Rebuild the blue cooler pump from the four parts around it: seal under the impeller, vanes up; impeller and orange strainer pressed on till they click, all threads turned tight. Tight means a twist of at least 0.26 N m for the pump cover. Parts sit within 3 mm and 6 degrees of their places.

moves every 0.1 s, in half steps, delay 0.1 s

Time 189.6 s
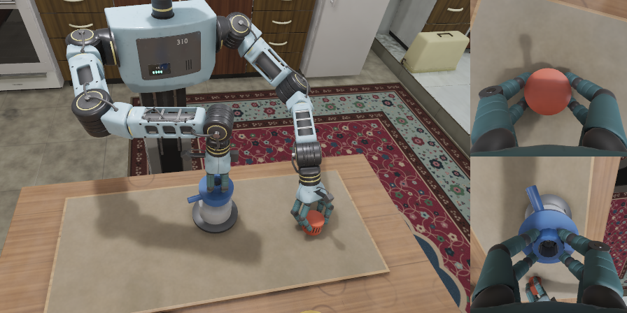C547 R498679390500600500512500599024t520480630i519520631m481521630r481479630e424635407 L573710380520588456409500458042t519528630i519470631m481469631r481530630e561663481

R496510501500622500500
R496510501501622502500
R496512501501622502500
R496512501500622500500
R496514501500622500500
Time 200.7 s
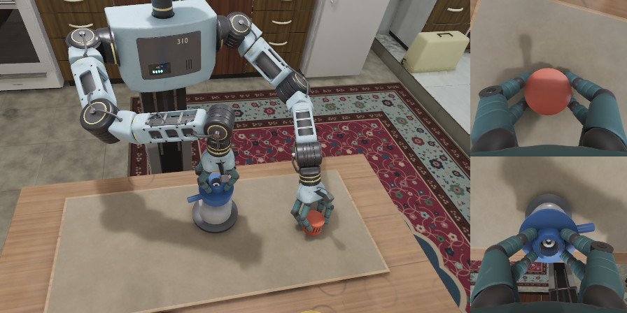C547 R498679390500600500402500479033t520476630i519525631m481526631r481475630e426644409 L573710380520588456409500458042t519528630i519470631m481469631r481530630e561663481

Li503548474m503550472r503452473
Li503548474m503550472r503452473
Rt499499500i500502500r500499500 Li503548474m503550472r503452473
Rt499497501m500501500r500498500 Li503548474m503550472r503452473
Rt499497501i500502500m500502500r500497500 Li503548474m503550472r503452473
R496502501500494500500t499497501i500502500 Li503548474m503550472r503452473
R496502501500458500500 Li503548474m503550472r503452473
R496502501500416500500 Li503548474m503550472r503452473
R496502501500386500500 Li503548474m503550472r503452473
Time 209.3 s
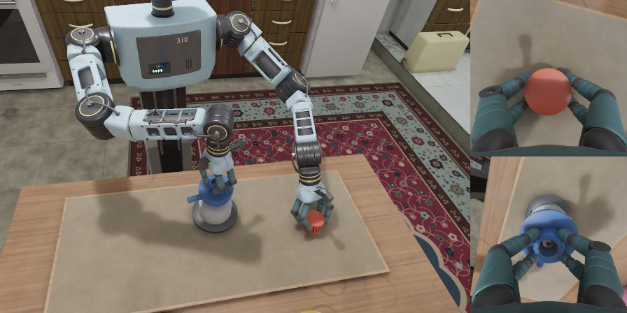C547 R498680390500600500556500417023t520481629i519520630m481521630r481479630e424639407 L573710380520588456409500458042t518528630i519470631m481469631r481530630e561663481

R498516501500566500500m500457471 Li503548474m503549472r503452472
R498516501500570500500 Li503548474m503549472r503452472
R496516501503570501500 Li503548474m503549472r503452472
R496516501503570501500e503502501 Li503548474m503550472r503452472
R498516501500570500500 Li503548474m503549472r503452472
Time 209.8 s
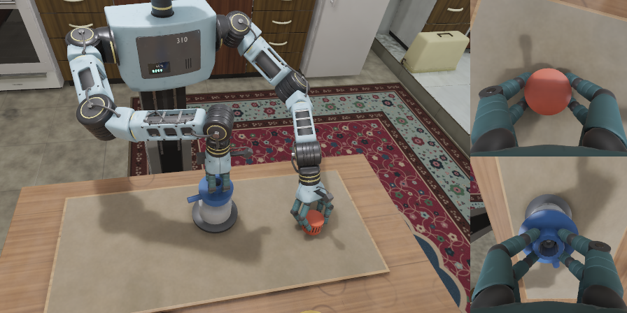C547 R498680390500600500506500400023t520481629i519520630m481521630r481479630e425641408 L573710380520588456409500458042t518528630i519470631m481469631r481530630e561663481

R496516501500570500500 Li503548474m503549472r503452472
R496516501500572500500 Li503548474m503549472r503452472
R498518501502572499500 Li503548474m503550472r503452472
R498516501500572500500 Li503548474m503549472r503452472
R496518501500572500500 Li503548474m503549472r503452472
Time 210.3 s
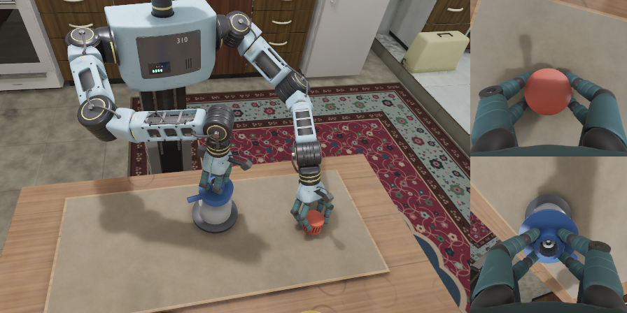C547 R498680390500600500453500412023t520481629i519520630m481521630r481479630e425642408 L572710380520588456409500458042t518528630i519470631m481469631r481530630e561663481

R496518501500572500500 Li503548474m503549472r503452472
R498518501502570499500e504504500 Lt499470490i503548474m503549472r503452472
R497502499500490500500e502494499 Li503548474m503550472r503452472
Li503548474m503550472r503452472
Lt499470489i503548473m503549471r503452471
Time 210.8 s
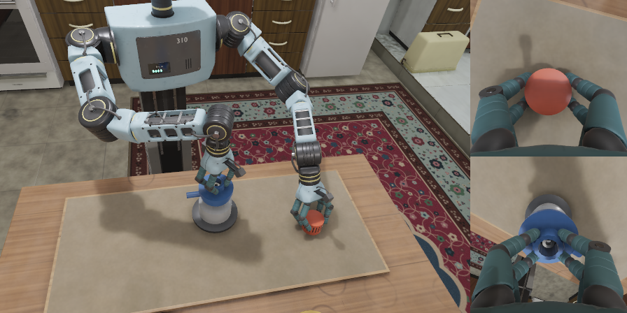C547 R498680390500600500437500422023t520481629i519520630m481520630r481479630e426643408 L573710380520588456409500458042t518529631i519470631m481469631r481530630e561663481

Li503548474m503549472r503452472
Li503548474m503549472r503452472
R497504499500502500500 Li503548474m503549472r503452472
R497508499500512500500 Li503548474m503549472r503452472
R497512499499522498500 Li503548474m503549472r503452472
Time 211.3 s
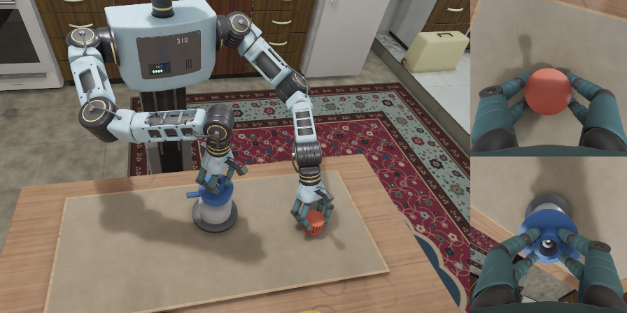C547 R498680390500600500436499423023t520481629i519520630m481520630r481479630e426643408 L573710380520588456409500458042t518529630i519470631m481469631r481530630e561663481

R497516499499530498500 Li503548474m503549472r503452472
R498520501500532500500 Li503548474m503549472r503452472
R498520501500524500500 Li503548474m503549472r503452472
Li503548474m503549472r503452472
R497520499 Li503548474m503549472r503452472
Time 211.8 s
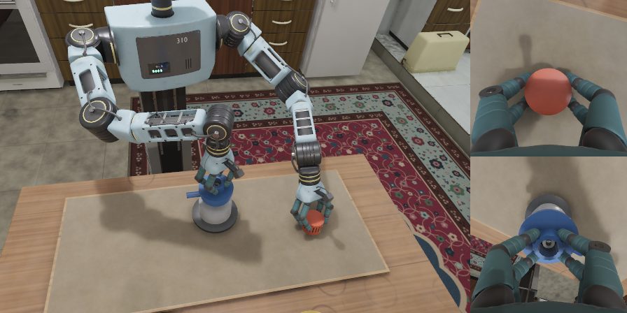C547 R498680390500600499425500434023t520481629i519520630m481521630r481479630e426643409 L572710380520588456409500458042t518529630i519470631m481469631r481530630e561663481

Li503548474m503549472r503452472
Li503548474m503549472r503452472
Rt499523489i500465480m500465481r500536480 L499498498i503548474m503549472r503452472
R497516499500498500500t500508498i500487496m500487496r500513496 L497480499i503548474m503549472r503452472
R497512499500492500500t500499500i500501500m500501500r500499500 L496458500502504499500i503548474m503549472r503452472
R497508499t500497500i500503500m500503500r500497500 L485430501503508501500i503548474m503549472r503452472
R497500499500498500500t500499500i500500499m500501500r500499500 L473410502504514500500i503548474m503549472r503452472
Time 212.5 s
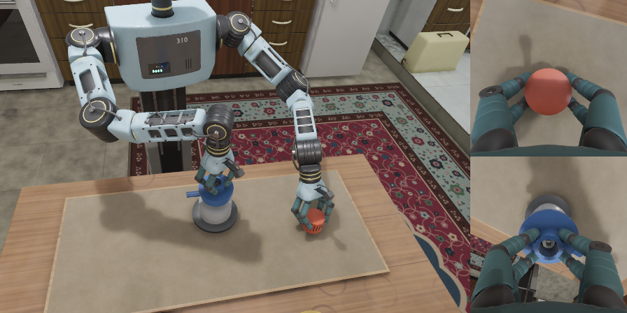C547 R498680390500600499427500431028t520479629i519522630m481523630r481477630e426643409 L572705380520588456409500459042t518529630i519470631m481469631r481530630e562661481

R497478499t500498500i500502500m500502500r500499500e503476497 L453400505504518500500i503548474m503549471r503452471
R491456499497500499500t499490501i500511501m500510501r500491501e492454490 L435402510504520500500i503548474m503549471r503452471
R460440500489500493500t499484501i500517501m500516501r500485500e450442474 L420412513504520500500i503548474m503549472r503452472
R422440502481500488500t499487501i500512501m500513501r500487500e398462468 L406422518504520500500i503548474m503549472r503452472
R385460501475500484500t499494500i500506500m500506500r500493500e367486471 L396432518504520500500i503548474m503549472r503452472
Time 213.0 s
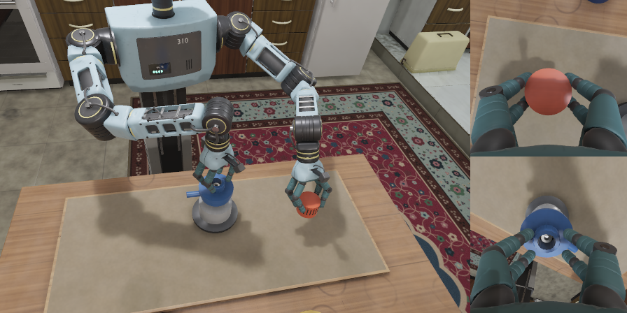C547 R495672389502600495428498431053t519466631i519534631m481534631r481466631e417636405 L560684381513589456404501472042t518529630i519470631m481469631r481530630e564654479

R367478499472500483500t500499500r500499500e347506485 L389440518504520500500i503548474m503549471r503452471
R363494499472500483500e342510502 L387450517504520500500i503548474m503549471r503452471
R364502498470502483500 L387458517505520502500i503548474m503549472r503452472
R370508500471500485500 L387466517505520502500i503548474m503549472r503452472
R376514500473500487500 L386472520505520502500i503548474m503549471r503452471
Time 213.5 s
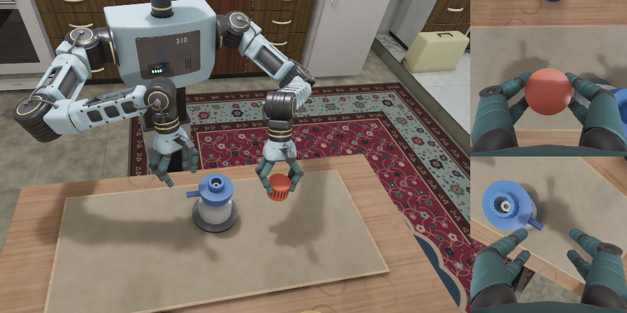C547 R467668388517595472427493432059t519463631i519537631m481537631r481462631e380639406 L535672385506590458401501488042t518529630i519470631m481469631r481530630e560652473

R397516500479500489500 L384476521503520501500i503548474m503549471r503452471
R422516502484500491500 L381482519503520501500i503548474m503549471r503452471e458498456
R456512502490500495500 L387490517503518501500i503548474m503549471r503452471e454502458
L395500516503518501500i503548474m503549471r503452471
L418508514501514502500i503548474m503549472r503452471
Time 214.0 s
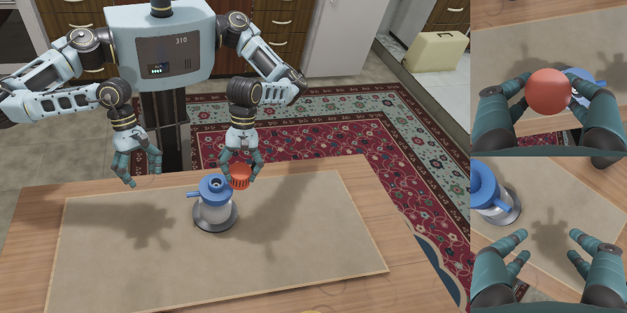C547 R448670388524588459426489433059t519463631i519537631m481537631r481462631e360639416 L508667389500591459400501503042t518529630i519470631m481469630r481530630e551652464

L441512514501512502500i503548474m503549472r503452471
L468510510i503548474m503549471r503452471
Li503548474m503549471r503452471
Li503548474m503549472r503452471
Li503548474m503549472r503452471
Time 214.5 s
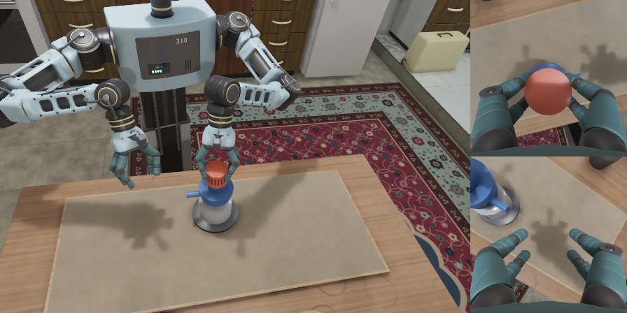C547 R448671387524588459426489433059t519463631i519537631m481537631r481462631e361639416 L498668390497592460400501509042t518529630i519470631m481469631r481530630e548653461

Li503548474m503549472r503452471
Li503548474m503549471r503452471
Li503548474m503549472r503452471
L503502503i503548474m503549472r503452471
R504502505 L504502505i503548474m503549472r503452471
Li503548474m503549472r503452471
Li503548474m503549472r503452471
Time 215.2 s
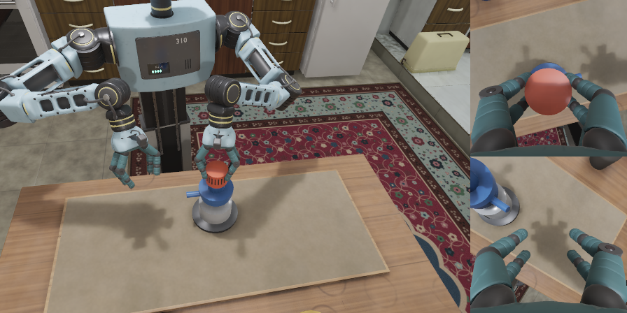C547 R448671387524588459426489433059t519463631i519537631m481537631r481462631e361639416 L498668390497592460400500509042t518529630i519470631m481469631r481530630e549653462

Li503548474m503549472r503452471
R501500502 Li503548474m503549472r503452471
Li503548474m503549472r503452471
L501506502498500501500i503548474m503549472r503452471
L500518504496500501500i503548474m503549472r503452471
L500528504i503548474m503549472r503452471
L500530504i503548474m503549472r503452471
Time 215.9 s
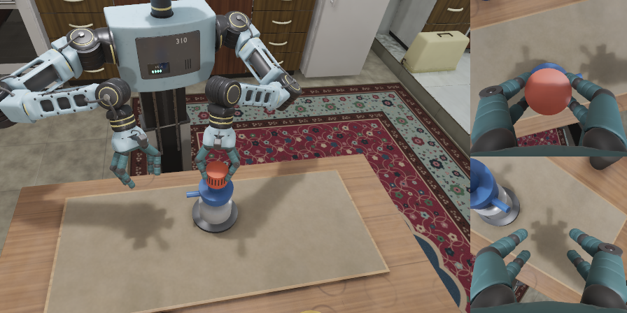C547 R448670387524588459426489433059t519463631i519537631m481537631r481462631e361639416 L498670390496591459400500509042t518529630i519470631m481469631r481530630e549654463

L501528504i503548474m503549472r503452471
L501524502i503548474m503549472r503452471
L501522502i503548474m503549472r503452471
L501520502i503548474m503549472r503452471
L501520502i503548474m503549472r503452471
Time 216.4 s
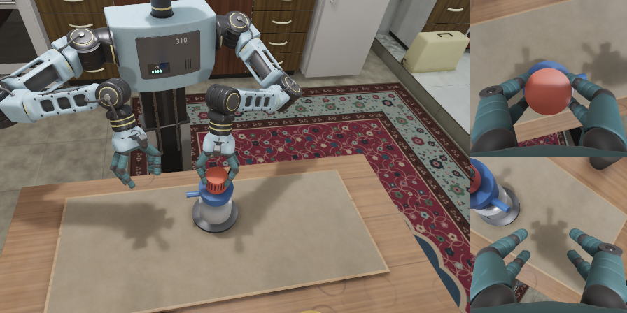C547 R448670387524588459426489433059t519463631i519537631m481537631r481462631e361639416 L498676390496591459400500509042t518529630i519470631m481469631r481530630e550656464

L503518501i503548474m503549472r503452471
L502524499i503548474m503549472r503452471
L504530499500500500500i503548474m503549472r503452471
L503530497t500468486m500549474r500453475
L503530497
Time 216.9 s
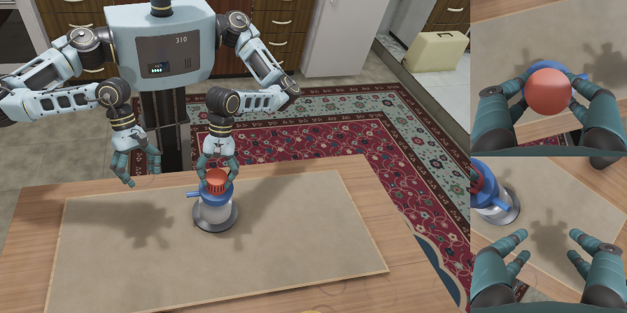C547 R448670388524588459426489433059t519463631i519537631m481537631r481462631e361639416 L498677391496590457400500509042t519529630i519470630m481469630r481530630e550657465

L503530497
hold
hold
L502520499
L502510499
L501504502
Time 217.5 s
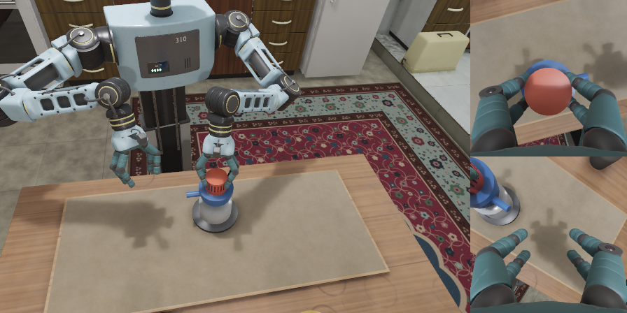C547 R448670388524588459426489433059t519463631i519537631m481537631r481462631e361640416 L498677391496591458400500510042t519528630i519470631m481469630r481530630e550657465

L501498504
L501498504
hold
hold
Lt499483495i500527491m500528491r500473491
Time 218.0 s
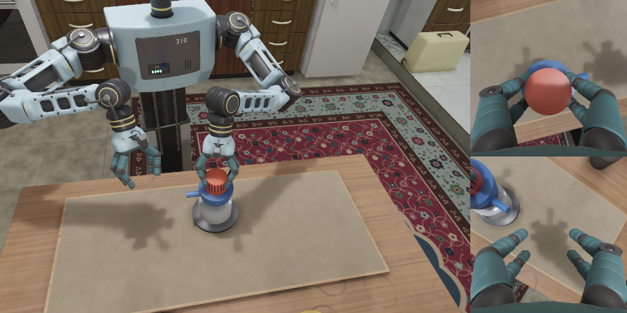C547 R448670387524588459426489433059t519463631i519537631m481537631r481462631e361639416 L498677391496591459400500510042t519528630i519470631m481469630r481530630e550656465

Lt501500500i500501500m500501500r500501500
Lt500502500i500498500m500498500r500502500
Lt500503500i500496500m500496500r500503500
Lt499510500i500490500m500491500r500509500
Lt499511500i500489500m500489500r500510500
Li500492500m500494500r500507500
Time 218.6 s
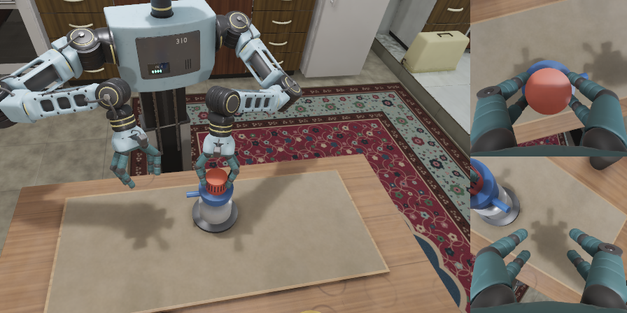C547 R448670387524588459426489433059t519463631i519537631m481537631r481462631e361639416 L498676391496591458400500509058t519537630i519463631m481462631r481537631e550656465

Lt500502500i500498500r500502500
hold
Lt500499501m500501500
L499490503
L499472503
L505450507t500506500i500494500m500494500r500506500e494478485
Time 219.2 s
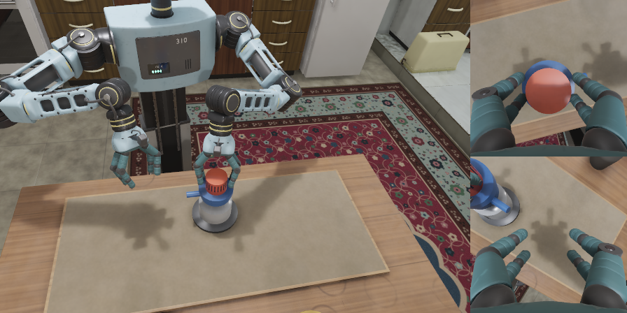C547 R449670387524588459426489433059t519463631i519537631m481537631r481462631e361639416 L498674391496591458400500509066t519541631i519459631m481459631r481541631e550655464

L514432514497498499500e504468488
L530430529496498495500e527454503
L553446548495498493500e553454527
L570468561495498493500e570458550
L577486567495496493500e572472565
